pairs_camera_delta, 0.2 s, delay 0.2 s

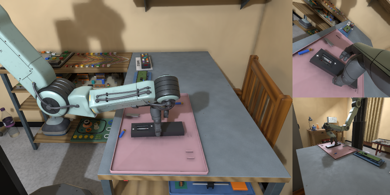R 44 106 810, 3 84 54, -3 -54 84, 78, tips 20 7 149, 31 104 150, 8 105 149, -13 49 80. Camera 1359, -3 -85 -52

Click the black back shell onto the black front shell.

position x=+0 y=+13 z=+8 rotation rx=+0.0 ry=+0.1 rz=-0.1 grip=-1 thumb thumb_x=+0 thumb_y=+0 thumb_z=+0 index index_x=+0 index_y=+0 index_z=+0 middle middle_x=+0 middle_y=+0 middle_z=+0 ring ring_x=+0 ring_y=+0 ring_z=+0
